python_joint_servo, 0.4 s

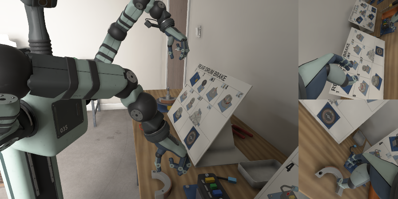R joints 134 24 58 105 52 -10 -29, 506 -75 58, -13 -6 -99, 92 37 -14, 44, tips 12 11 104, 20 68 105, 5 68 105, -8 34 55. L joints 170 41 51 85 83 -37 -63, 440 299 311, -1 1 -100, -99 17 1, 25, tips 12 -20 104, 19 -58 106, 5 -58 105, -8 -34 55. Torso joints 540. Base. Camera 603 -529 421, -30 89 -33, 95 32 0
right.servo_j([2.333, 0.412, 1.016, 1.831, 0.905, -0.176, -0.501])
right.gripper.move(0.044)
right.move_thumb(0.012, 0.011, 0.104)
right.move_index(0.020, 0.068, 0.105)
right.move_middle(0.005, 0.068, 0.105)
right.move_ring(-0.008, 0.034, 0.055)
left.servo_j([2.974, 0.721, 0.882, 1.484, 1.440, -0.640, -1.094])
left.gripper.move(0.025)
left.move_thumb(0.012, -0.020, 0.104)
left.move_index(0.019, -0.058, 0.106)
left.move_middle(0.005, -0.058, 0.105)
left.move_ring(-0.008, -0.034, 0.055)
torso.move(0.540)
base.move(0.000, 0.000, 0.000)

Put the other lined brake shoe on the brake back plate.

right.servo_j([2.266, 0.412, 0.982, 1.863, 0.855, -0.092, -0.502])
right.gripper.move(0.030)
right.move_thumb(0.012, 0.018, 0.104)
right.move_index(0.020, 0.061, 0.105)
right.move_middle(0.005, 0.060, 0.105)
left.gripper.move(0.026)
left.move_index(0.020, -0.058, 0.106)
